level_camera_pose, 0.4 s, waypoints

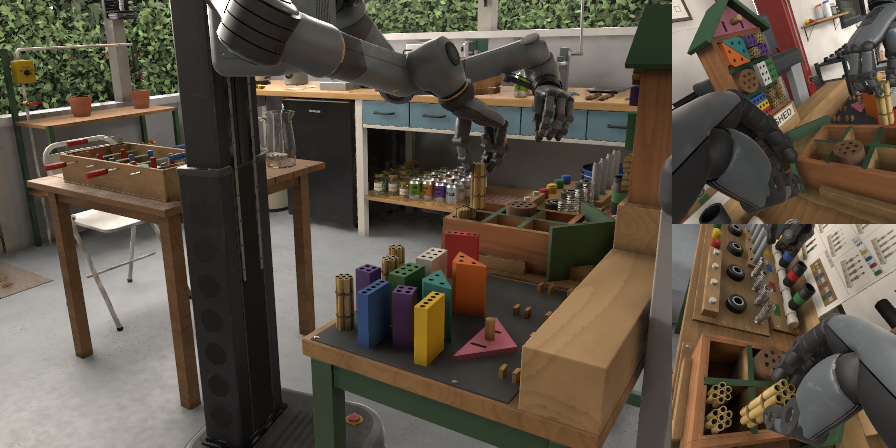R 259 251 1167, 1 100 2, 92 -2 39, 23, tips 17 26 123, 25 65 125, 6 65 124, -13 41 62. L 439 230 1365, -27 85 -46, -19 42 89, 10, tips 17 -34 123, 25 -60 124, 6 -60 125, -14 -60 121. Base. Camera 441, -1 29 96, 100 3 0
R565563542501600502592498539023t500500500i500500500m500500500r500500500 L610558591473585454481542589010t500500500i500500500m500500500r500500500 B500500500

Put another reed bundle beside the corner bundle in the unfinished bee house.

R565567542501600503592498538008t500503499i500499500m500499499 Li500500501m500499500r500499500
